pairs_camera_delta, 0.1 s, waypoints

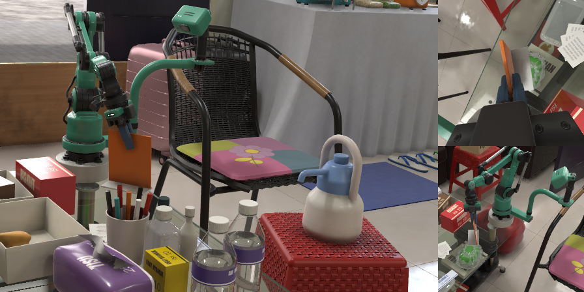R -207 -7 1711, 28 92 28, -32 37 -87, 3. Camera 1086, 9 -96 -28

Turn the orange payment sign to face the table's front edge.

position x=+17 y=+8 z=-22 rotation rx=-1.2 ry=+13.3 rz=+4.0 grip=-3
